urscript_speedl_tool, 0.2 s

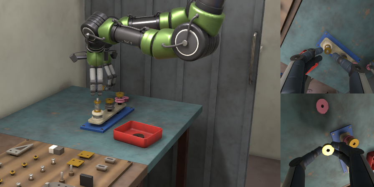R -131 475 1592, 13 99 -11, 77 -17 -61, 19, tips 0 -19 144, 12 17 145, -12 18 145. L -143 422 1378, 0 100 0, -16 0 99, 24, tips 0 21 145, 12 -20 146, -12 -20 147. Base. Camera 560, 1 30 95, 100 -2 0

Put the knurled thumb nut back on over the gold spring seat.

speedl(in_tool([-0.137, 0.120, -0.107, 0.01, 0.05, -0.31]), a=5) # right
rq_move(247) # right
set_thumb([0.000, 0.000, 0.000]) # right
set_index([0.000, 0.000, 0.000]) # right
set_middle([0.000, 0.000, 0.000]) # right
speedl(in_tool([0.127, -0.129, -0.095, -0.01, 0.00, -0.33]), a=5) # left
rq_move(172) # left
set_thumb([0.000, 0.051, 0.000]) # left
set_index([0.000, -0.056, 0.000]) # left
set_middle([0.000, -0.054, 0.001]) # left
set_base([0.000, 0.000, 0.00])
